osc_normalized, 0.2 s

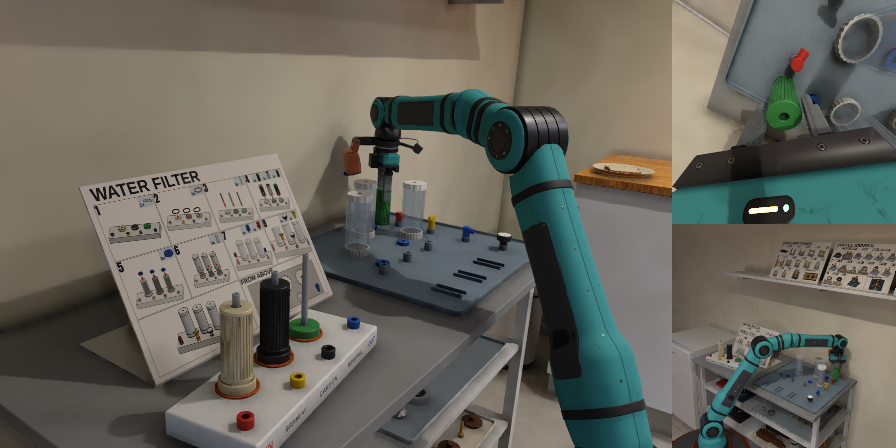R 790 -475 89, 0 0 -100, -71 71 0, 48. Camera 10 891 461, 54 -79 -28, -82 -57 4

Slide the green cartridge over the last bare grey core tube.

[0.000, 0.000, 0.000, 0.000, 0.000, 0.000, 0.33]
